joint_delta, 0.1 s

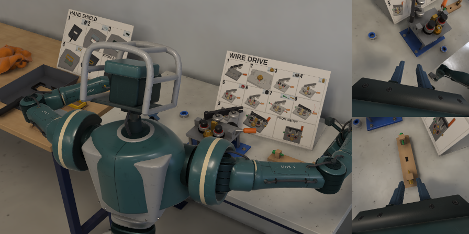R joints 66 60 -68 57 -67 82 -87, 529 -426 68, 12 53 -84, 98 -21 1, 32. L joints 72 63 -70 113 -89 62 -11, 480 185 155, 30 -49 -82, -85 -53 1, 32. Torso joints 379. Base. Camera -995 -629 1268, 74 37 -56, 41 -91 -6

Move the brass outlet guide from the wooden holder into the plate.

R482491499486502485484500 B500500500
